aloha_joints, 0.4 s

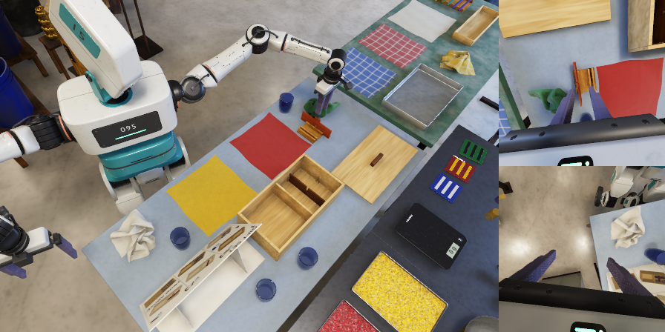R joints 126 64 -111 105 -72 97 -140, 419 -336 244, 0 0 -100, 0 100 0, 128. L joints 48 113 -66 63 111 -83 -28, 161 768 165, 0 0 -100, 35 -94 0, 36. Torso joints 369. Base. Camera 899 41 1211, -48 25 -84, 42 91 4
[0.834, 1.979, -1.159, 1.096, 1.944, -1.455, -0.490, 0.28, 2.194, 1.113, -1.931, 1.835, -1.261, 1.700, -2.448, 1.00, 0.369, 0.000, 0.000, 0.000]

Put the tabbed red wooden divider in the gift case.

[0.884, 1.944, -1.331, 1.056, 1.983, -1.346, -0.551, 0.28, 2.194, 1.113, -1.931, 1.835, -1.261, 1.700, -2.448, 1.00, 0.369, 0.000, 0.000, 0.000]
